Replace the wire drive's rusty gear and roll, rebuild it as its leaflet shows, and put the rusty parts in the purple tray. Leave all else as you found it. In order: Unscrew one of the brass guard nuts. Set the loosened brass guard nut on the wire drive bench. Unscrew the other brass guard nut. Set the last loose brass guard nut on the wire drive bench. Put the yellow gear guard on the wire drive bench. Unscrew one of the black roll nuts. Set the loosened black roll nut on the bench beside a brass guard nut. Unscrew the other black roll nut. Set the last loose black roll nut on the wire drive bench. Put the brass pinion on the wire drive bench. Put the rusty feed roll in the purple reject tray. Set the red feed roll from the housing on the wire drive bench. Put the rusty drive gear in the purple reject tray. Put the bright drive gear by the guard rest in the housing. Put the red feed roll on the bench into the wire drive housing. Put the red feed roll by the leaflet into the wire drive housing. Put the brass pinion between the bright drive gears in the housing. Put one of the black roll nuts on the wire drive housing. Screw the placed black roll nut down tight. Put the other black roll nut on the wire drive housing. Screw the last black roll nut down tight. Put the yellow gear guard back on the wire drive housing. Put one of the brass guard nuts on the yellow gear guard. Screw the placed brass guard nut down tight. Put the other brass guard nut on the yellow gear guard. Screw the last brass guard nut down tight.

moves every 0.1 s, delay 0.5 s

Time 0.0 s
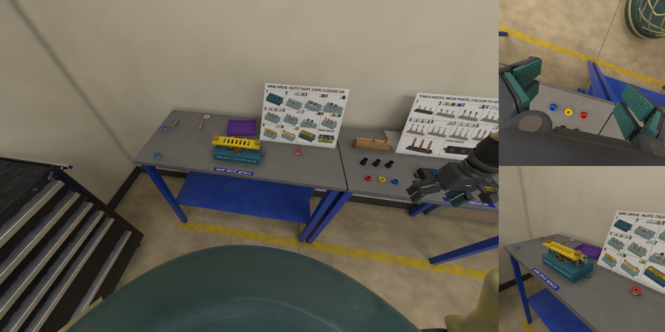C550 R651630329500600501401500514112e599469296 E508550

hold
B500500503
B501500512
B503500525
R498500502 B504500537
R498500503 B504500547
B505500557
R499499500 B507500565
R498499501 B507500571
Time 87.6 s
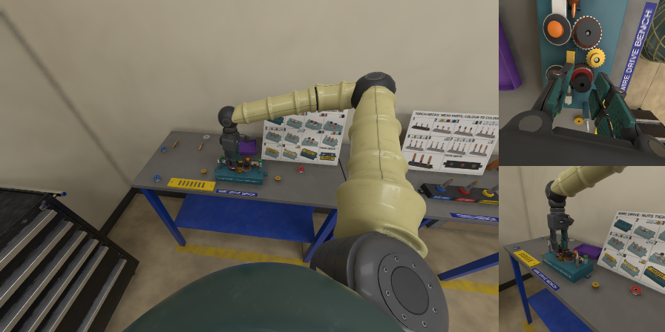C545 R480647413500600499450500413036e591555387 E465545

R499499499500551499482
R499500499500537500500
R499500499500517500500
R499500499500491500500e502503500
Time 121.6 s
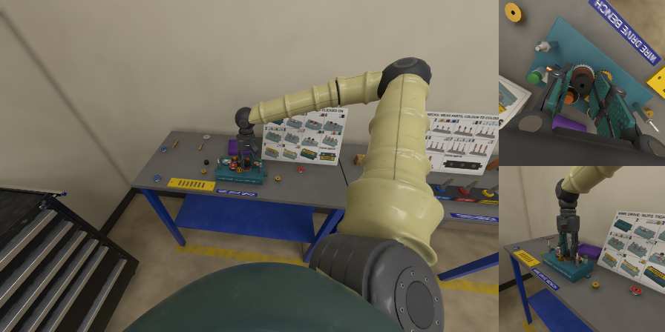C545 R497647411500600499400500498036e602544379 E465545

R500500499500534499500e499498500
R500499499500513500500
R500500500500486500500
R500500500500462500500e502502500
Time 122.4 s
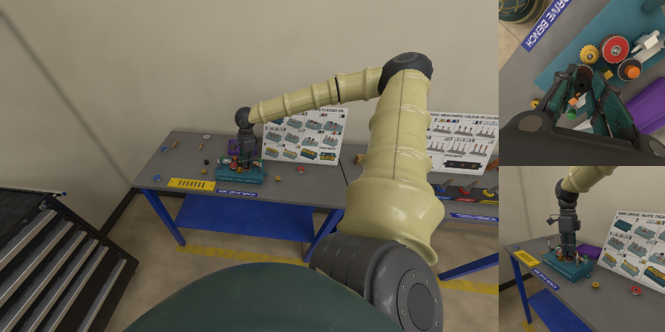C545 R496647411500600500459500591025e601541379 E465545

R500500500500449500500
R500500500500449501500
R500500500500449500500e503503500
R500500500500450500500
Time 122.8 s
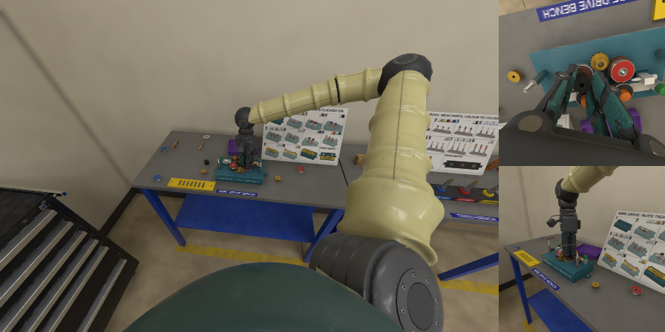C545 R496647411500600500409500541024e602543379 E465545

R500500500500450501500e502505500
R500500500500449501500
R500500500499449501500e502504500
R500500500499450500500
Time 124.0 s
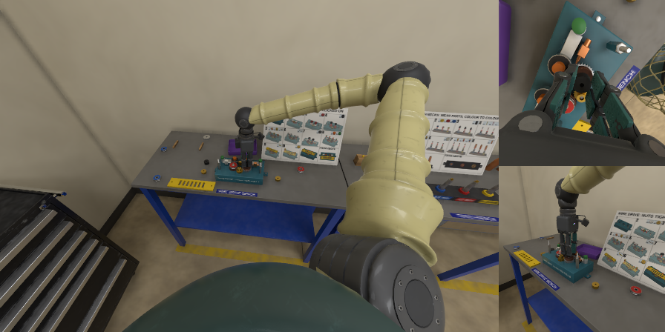C545 R496647411500600500528500404024e604547379 E465545

R500500499500450500500e501503500
R500500500500450500500
R500500500499450500500
R500500500499449500500e499503501
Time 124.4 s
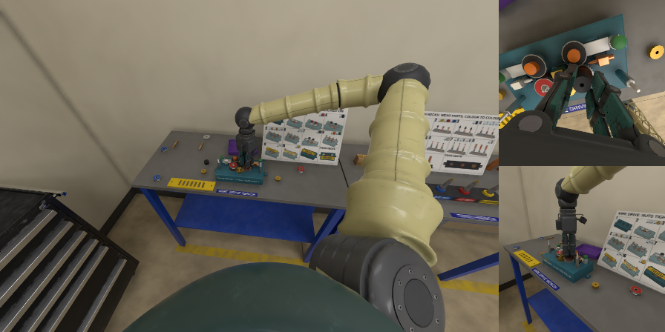C545 R496647411500600500587500450024e604548379 E465545

R499500499500450500500
R500500499500450501500
R500500499500457501500e503503499
R499498499500477500500
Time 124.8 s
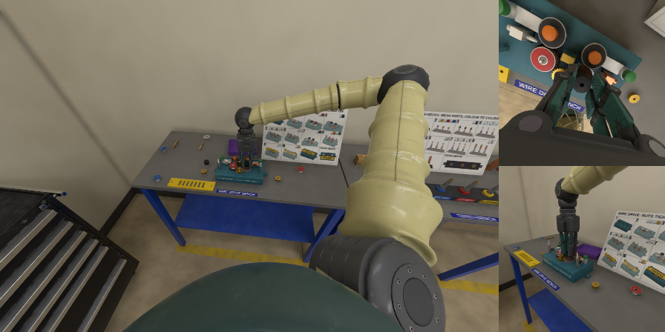C545 R496647411500600500597500524024e604548379 E465545

R499497500
R499497500500499500500
R500498499
R500499499
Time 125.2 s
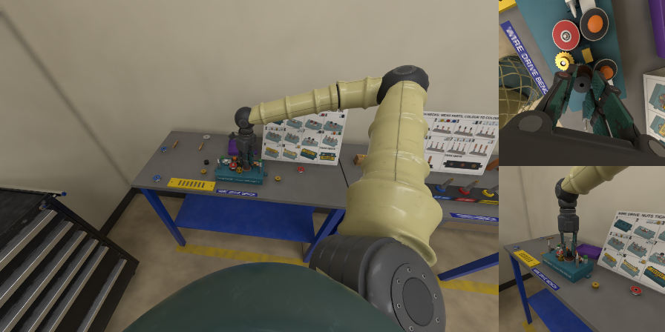C545 R496647411500600500555500584024e605549379 E465545

hold
R499496500
R500488499500501500500
R503479497500503500500
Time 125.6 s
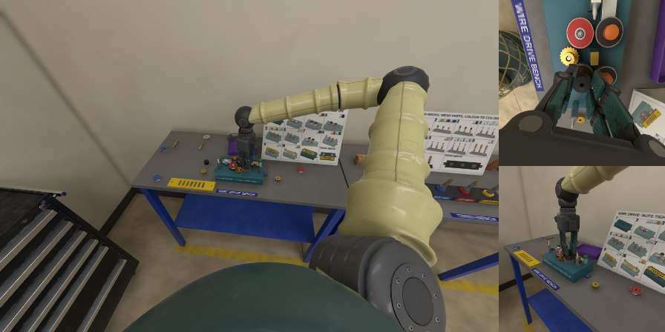C545 R496646411500600500544500590024e605549379 E465545

R511472492500507500500
R520471485500511499500
R532476478500513499500e538515477
R539485473500514499500
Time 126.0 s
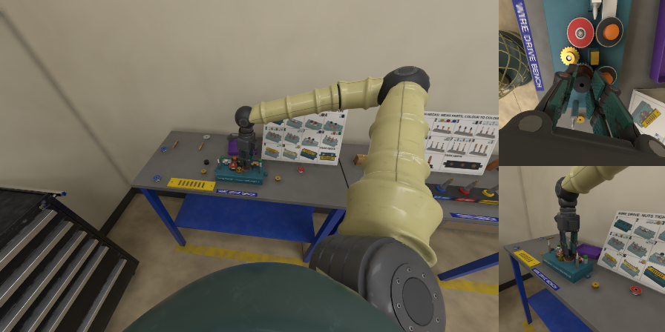C545 R496645411500600500544500590024e606549378 E465545

R543496470499515500500
R542507470499515499500
R540519472499515499500
R535530475500515499500
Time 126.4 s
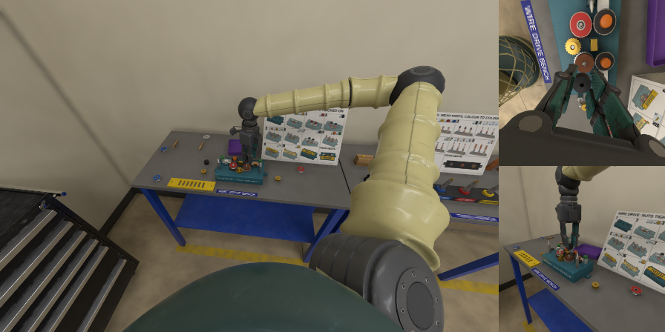C545 R503633406500600500555500584024e618550371 E465545

R528539480500515499500
R519544486500514499500
R510544492500512500500
R504540495500510500500
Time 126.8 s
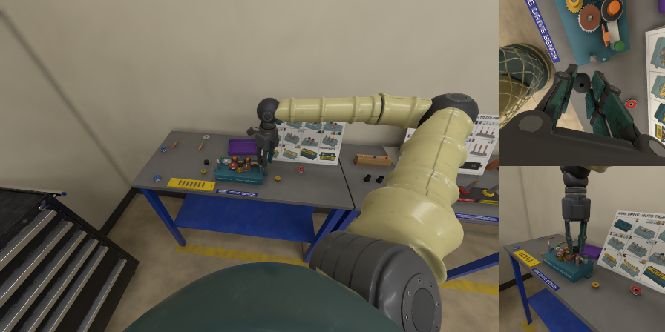C545 R520633394499600500572500570024e637567356 E465545

R502533497
R500524499
R500516500
R499510500
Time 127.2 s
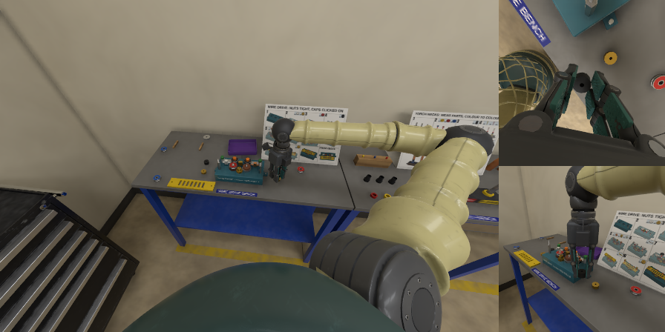C545 R531651387500600500585500553024e644578348 E465545

hold
hold
hold
R499500500500500500514
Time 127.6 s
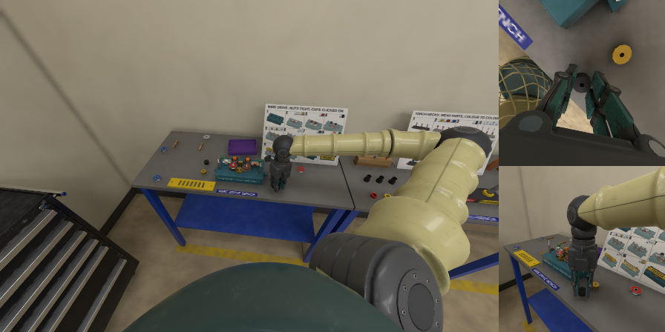C545 R532664386500600500588500547024e643577350 E465545

hold
R500500499
hold
R500495499
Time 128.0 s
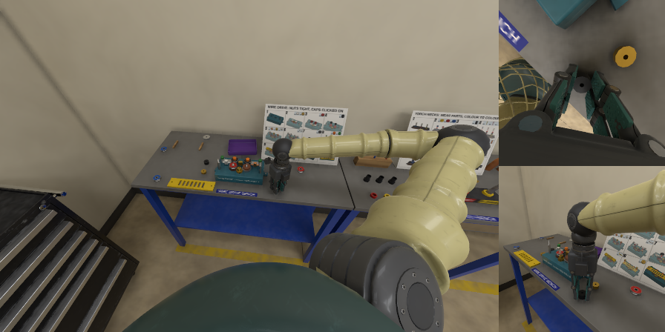C545 R532666386500600500588500547025e642576350 E465545

R499485500
R498474500500503500500
R496462501500508500500
R492454503500511499500
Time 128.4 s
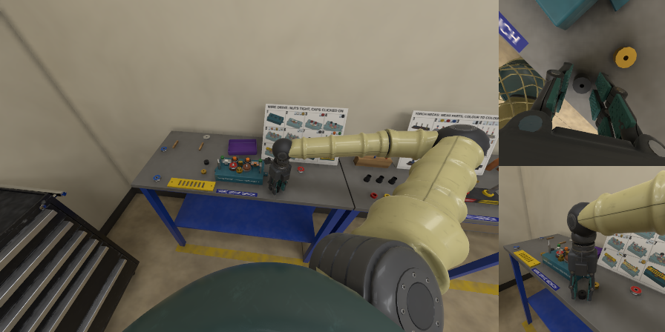C545 R532666386500600500588500547039e643577350 E465545

R483452505500513499500
R473456508499514500482
R463464512499514500500
R456474515500514499500e459454538
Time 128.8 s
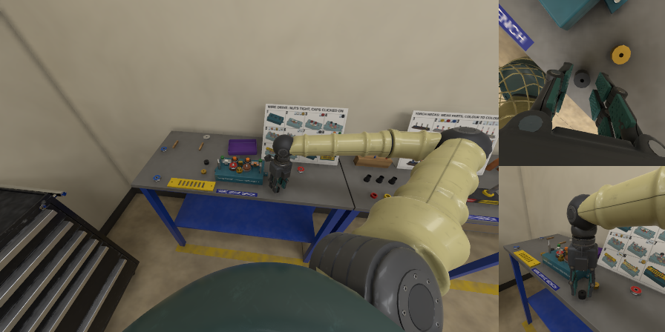C545 R532658386500600500590500544039e644578348 E465545

R451486516500514499500e452455539
R449497516500513500500
R450506516500513501500
R454513515500513501500
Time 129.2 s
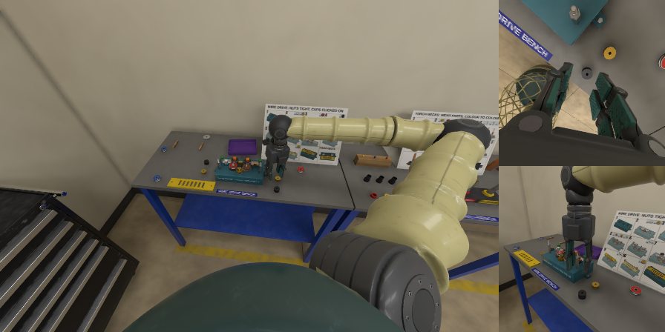C545 R525640388500600500596500528038e640571353 E465545

R461518513500512501500
R471520509501509501500
R483518505501506501500e482501510
R493512502501504501500e492505505
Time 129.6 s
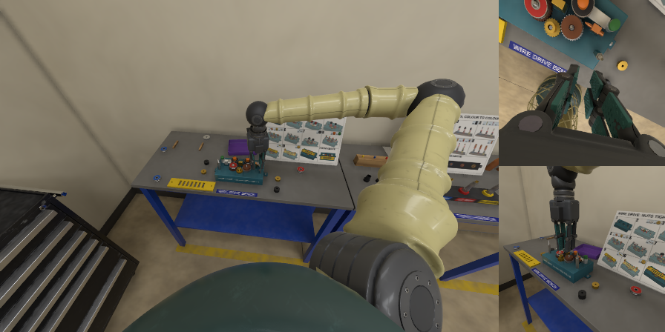C545 R503634396501600500600499505021e613548374 E465545

R499506501
hold
R501500499
R500500499500500500500
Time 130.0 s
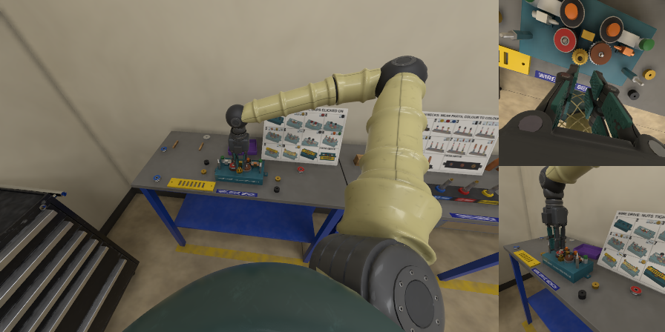C545 R487641401501600499599499489021e597544382 E465545

hold
R500500500
hold
R501500500
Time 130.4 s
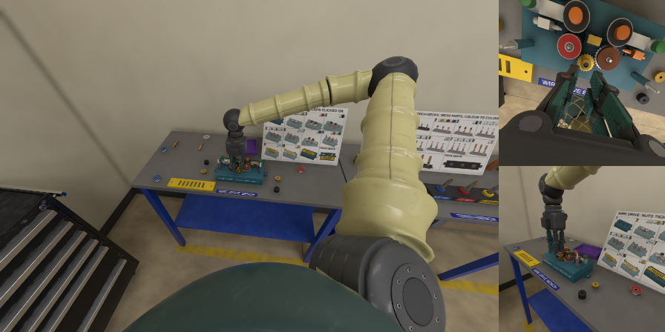C545 R486644402500600500599500487021e597544382 E465545

hold
hold
hold
R499505498
R498511497
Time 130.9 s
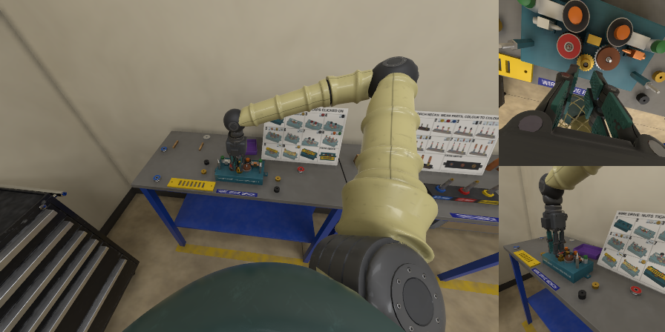C545 R487644402500600500599500486021e597544382 E465545

R498515498
R499516500
R500514500
R500512499
R500507499
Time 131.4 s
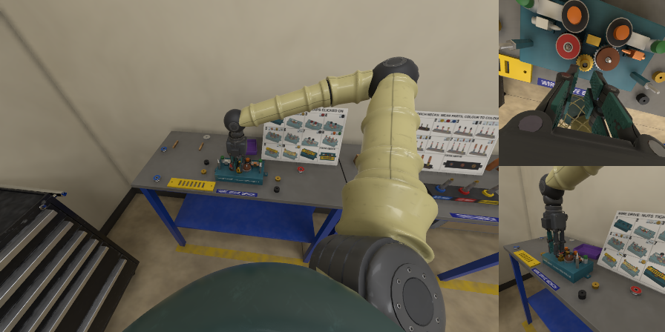C545 R487646402500600500599500486021e596545383 E465545

hold
hold
R500499499500500500489
hold
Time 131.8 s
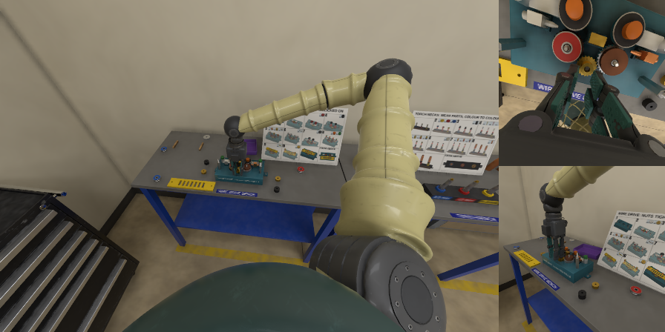C545 R486652401500600500599500487021e594546384 E465545

hold
hold
hold
hold
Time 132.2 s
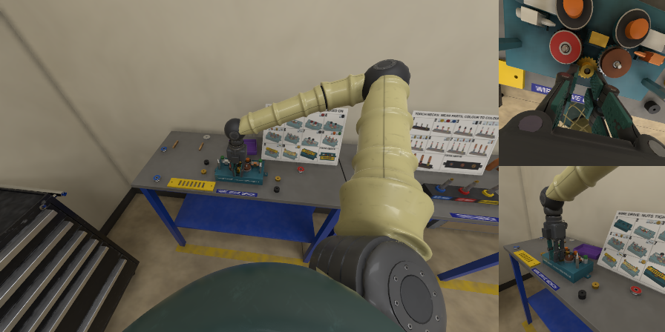C545 R486653401500600500599500486018e594546384 E465545

R499491500e505500498
R499482500e506498497
R500477499
R500477500
R504476501
R510476503
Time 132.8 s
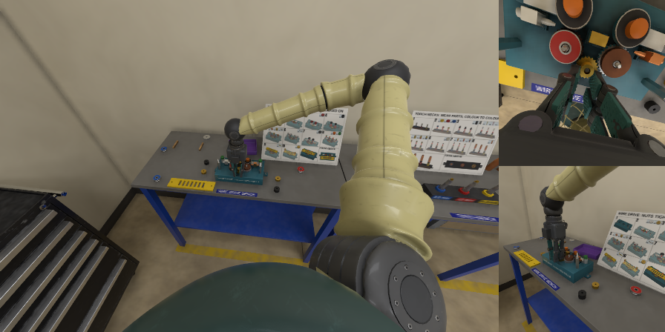C545 R486653401500600500599500486017e594546384 E465545

R525477508e528506486
R538479513
R546484515
R549490516
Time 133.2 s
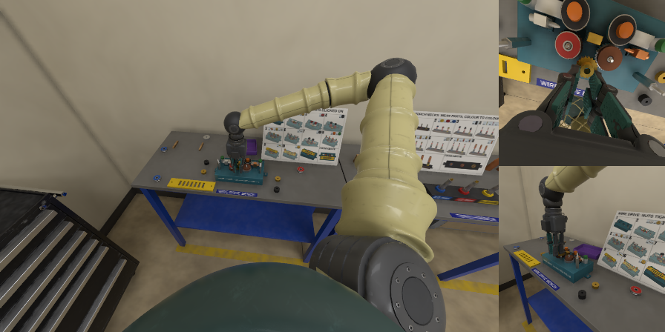C545 R487644402500600500599500486017e598544382 E465545

R549497517
R551504517
R549513516
R546522515
